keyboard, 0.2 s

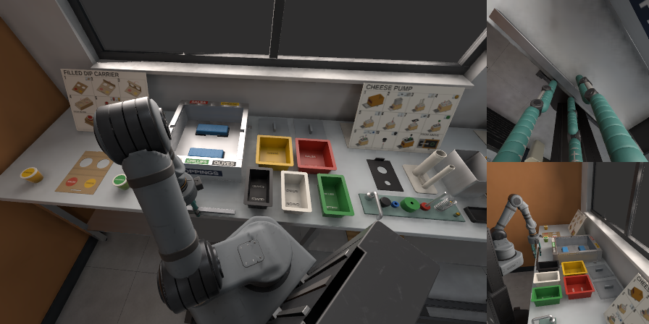R -202 726 338, 0 100 6, 10 -6 99, 49. Base. Head -42 52. Camera 741, 0 79 62, 100 0 0

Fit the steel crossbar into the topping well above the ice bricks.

> x40
